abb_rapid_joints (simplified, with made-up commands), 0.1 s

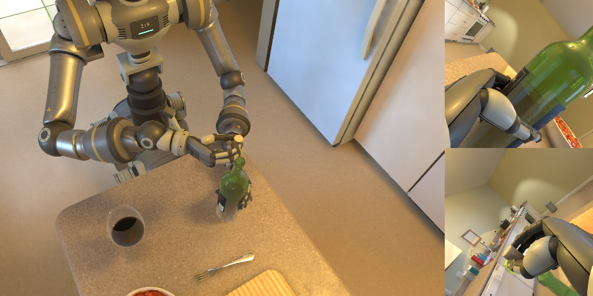R joints 70 33 -52 99 -131 24 -72, 676 17 372, 14 99 0, 99 -14 0, 16, tips 12 26 104, 19 54 105, 5 54 105, -8 36 47, -18 35 43. L joints 32 18 -36 88 -29 -12 145, 682 18 110, 50 -87 0, -87 -50 0, 66, tips 14 2 105, 17 -78 107, 2 -76 106, -11 -76 103, -23 -76 92. Torso joints 261. Camera 1110 -290 1080, -50 31 -81, 49 87 3
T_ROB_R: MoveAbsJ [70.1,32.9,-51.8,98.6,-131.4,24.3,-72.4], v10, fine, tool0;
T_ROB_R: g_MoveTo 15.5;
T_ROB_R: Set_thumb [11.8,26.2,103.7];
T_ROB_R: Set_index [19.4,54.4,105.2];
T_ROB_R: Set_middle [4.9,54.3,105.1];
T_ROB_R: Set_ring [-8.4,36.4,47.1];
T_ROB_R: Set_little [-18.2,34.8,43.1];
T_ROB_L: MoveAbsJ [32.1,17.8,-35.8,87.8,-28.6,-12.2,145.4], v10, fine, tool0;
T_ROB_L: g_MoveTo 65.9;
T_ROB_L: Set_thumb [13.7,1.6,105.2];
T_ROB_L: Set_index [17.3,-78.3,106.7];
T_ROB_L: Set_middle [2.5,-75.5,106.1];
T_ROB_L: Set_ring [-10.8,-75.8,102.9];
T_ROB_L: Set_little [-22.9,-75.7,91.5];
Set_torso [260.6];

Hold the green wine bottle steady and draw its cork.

T_ROB_R: MoveAbsJ [69.6,33.7,-51.4,99.8,-131.5,24.6,-72.0], v50, fine, tool0;
T_ROB_R: g_MoveTo 0.1;
T_ROB_R: Set_thumb [13.9,41.2,98.8];
T_ROB_R: Set_index [18.9,47.1,102.9];
T_ROB_R: Set_middle [4.6,47.4,102.1];
T_ROB_R: Set_ring [-8.6,35.8,46.7];
T_ROB_R: Set_little [-17.7,34.1,43.8];
T_ROB_L: MoveAbsJ [32.2,17.9,-35.9,87.8,-28.5,-12.3,145.5], v10, fine, tool0;
T_ROB_L: g_MoveTo 50.7;
T_ROB_L: Set_thumb [13.7,-49.4,98.2];
T_ROB_L: Set_index [16.9,-59.0,107.6];
T_ROB_L: Set_middle [3.4,-56.1,102.1];
T_ROB_L: Set_ring [-10.3,-66.4,102.7];
T_ROB_L: Set_little [-24.1,-73.3,92.2];
